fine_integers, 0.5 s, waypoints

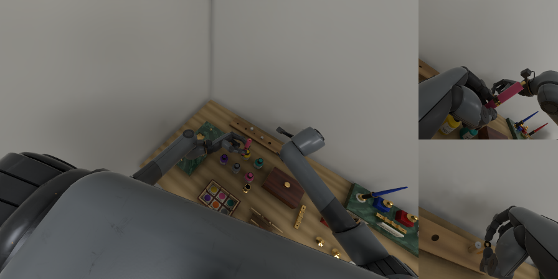R 550 -214 98, 0 0 -100, 89 -46 0, 4, tips 17 30 108, 25 58 109, 6 44 71, -13 40 63. L 441 -12 143, -17 -99 -1, -98 17 -1, 8, tips 17 -34 123, 25 -59 125, 6 -59 124, -14 -42 56. Base. Head 20 60. Camera 113 22 729, 47 17 -87, 34 -94 0
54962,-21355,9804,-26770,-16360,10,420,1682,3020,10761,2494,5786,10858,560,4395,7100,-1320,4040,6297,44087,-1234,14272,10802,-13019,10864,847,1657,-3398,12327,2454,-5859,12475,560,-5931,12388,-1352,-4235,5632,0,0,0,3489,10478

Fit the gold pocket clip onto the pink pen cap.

46035,-8933,20129,-22410,-21573,476,199,1712,3129,10702,2504,5703,10829,560,4395,7088,-1316,4042,6287,44060,-1228,14297,10802,-13021,10867,0,1961,-5541,11472,2355,-4585,12008,560,-4967,12014,-1331,-4163,5677,1,-2,4,3469,10461
